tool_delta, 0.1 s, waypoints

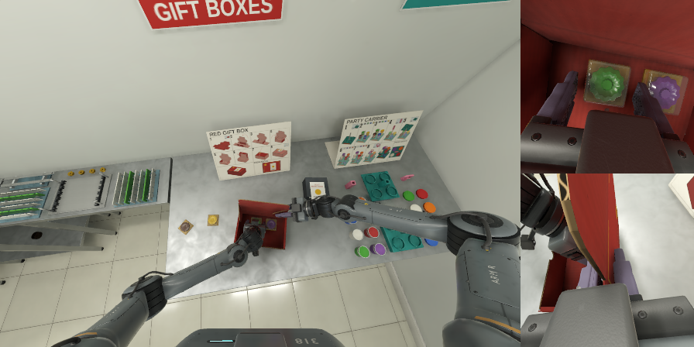R 83 772 158, -84 53 1, 1 0 100, 19. L -22 912 127, 5 91 42, 99 0 -10, 72. Base. Head 0 66. Camera 1807, 0 91 41, 100 0 0

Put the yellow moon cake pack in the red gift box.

R500501500500500500499 L502499457 E497500
